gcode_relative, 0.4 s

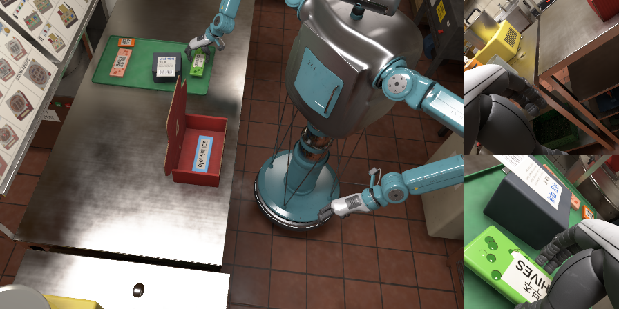R 312 -515 894, 0 0 -100, 77 -64 0, 51, tips 15 12 125, 21 78 125, 4 78 126. L 355 392 992, 13 -5 -99, -93 34 -14, 60, tips 15 -9 125, 21 -84 125, 4 -85 125. Base. Camera 934 610 2115, -33 -43 -84, -84 55 4

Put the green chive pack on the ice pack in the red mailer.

T1 G91 G1 X-0.2 Y0.8 Z12.1 A0.0 B0.0 C0.0 S36.2
T2 G91 G1 X0.0 Y0.0 Z0.0 A0.0 B0.0 C0.0 S60.3
